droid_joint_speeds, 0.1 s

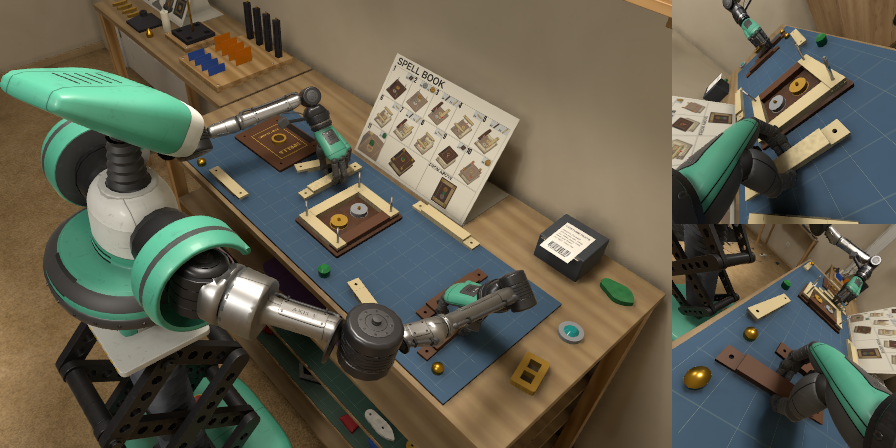R joints 80 62 -84 57 125 -86 -103, 496 -419 25, 0 0 -100, -5 100 0, 27, tips 15 25 125, 24 66 126, 6 67 124, -10 40 63, -21 39 57. L joints 65 20 -40 53 80 -87 -73, 600 130 33, 0 0 -100, 0 100 0, 27, tips 15 -26 124, 24 -69 125, 6 -68 125, -10 -40 64, -21 -39 57. Torso joints 259. Base. Camera -193 -859 1081, 46 56 -70, 77 -63 0

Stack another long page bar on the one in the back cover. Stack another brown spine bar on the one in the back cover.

[0.00, 0.00, 0.00, 0.00, 0.00, 0.00, 0.00, 0.77, -0.001, 0.014, -0.008, 0.000, 0.000, 0.000, 0.000, -0.009, 0.001, 0.000, 0.000, 0.000, 0.000, 0.000, 0.000, 0.20, 0.05, 0.08, 0.24, 0.04, -0.27, 0.31, 0.74, 0.000, 0.000, 0.000, 0.000, 0.000, 0.000, 0.000, 0.000, 0.000, 0.000, 0.000, 0.000, 0.000, 0.000, 0.000, 0.000, 0.000, 0.000, 0.00]
